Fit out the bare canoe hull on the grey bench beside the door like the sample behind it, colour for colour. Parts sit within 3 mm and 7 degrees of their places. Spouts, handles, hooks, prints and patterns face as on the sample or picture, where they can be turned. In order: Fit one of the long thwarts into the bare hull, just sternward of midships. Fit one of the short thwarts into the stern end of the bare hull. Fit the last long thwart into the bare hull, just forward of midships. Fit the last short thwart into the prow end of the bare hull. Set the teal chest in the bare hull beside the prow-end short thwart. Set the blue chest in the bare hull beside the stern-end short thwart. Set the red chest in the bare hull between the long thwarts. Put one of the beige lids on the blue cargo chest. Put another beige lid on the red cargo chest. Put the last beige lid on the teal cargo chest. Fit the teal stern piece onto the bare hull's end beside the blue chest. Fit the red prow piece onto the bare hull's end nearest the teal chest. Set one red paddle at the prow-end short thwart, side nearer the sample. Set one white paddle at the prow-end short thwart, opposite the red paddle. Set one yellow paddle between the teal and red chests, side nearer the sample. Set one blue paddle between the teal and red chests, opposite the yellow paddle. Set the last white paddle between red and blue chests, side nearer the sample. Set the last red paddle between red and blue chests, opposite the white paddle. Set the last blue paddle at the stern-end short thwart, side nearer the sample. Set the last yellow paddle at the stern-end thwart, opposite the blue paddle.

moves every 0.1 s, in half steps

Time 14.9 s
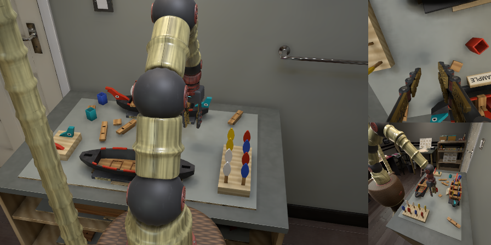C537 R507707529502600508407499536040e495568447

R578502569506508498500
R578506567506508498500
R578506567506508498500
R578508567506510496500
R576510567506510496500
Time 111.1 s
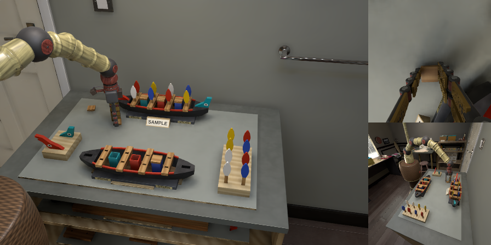C537 R417735573500600500483500599038e381606494

hold
R498494498
R498476498
R500456498
R500442498
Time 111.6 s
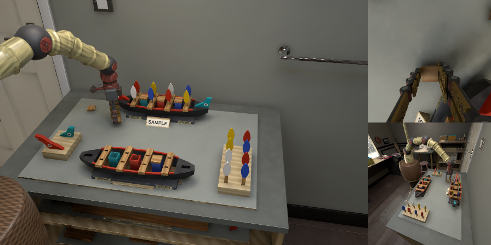C537 R417731574500600500483500599038e381603493

R498442496
R498450498
R498464498
R498482498
hold
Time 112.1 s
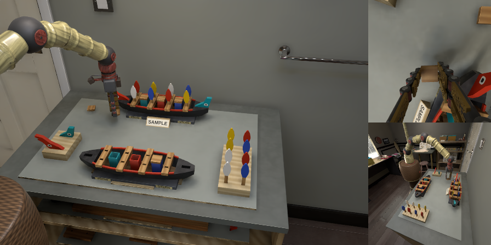C537 R417721573500600500483500599038e380597491

hold
hold
R504480486502502500500
R509468470502506500500
R520460441500508500500
